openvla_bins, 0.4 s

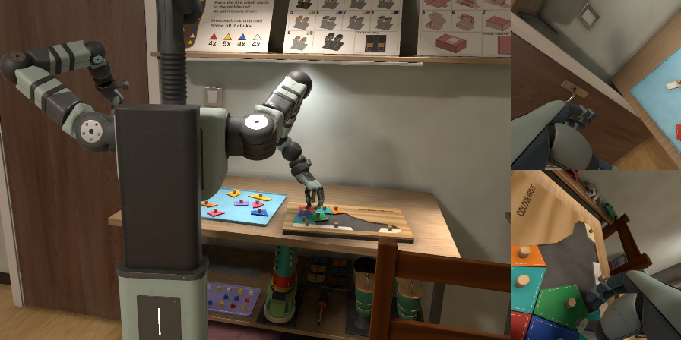R 199 122 1547, 0 97 24, 65 18 -74, 22, tips 13 22 105, 20 57 105, 6 57 105, -9 34 55. L -483 -182 1580, -2 97 26, -6 26 -96, 81, tips 13 10 103, 18 -89 104, 3 -89 105, -11 -90 102. Base. Camera 1364, 2 -96 -26

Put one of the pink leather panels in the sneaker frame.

66 112 186 128 32 104 70 128 128 128 128 128 128 128 128 128 128 128 128 127 128 128 128 128 128 255 128 128 128 128 128 128 128 128 128 128 128 128 128 128 128
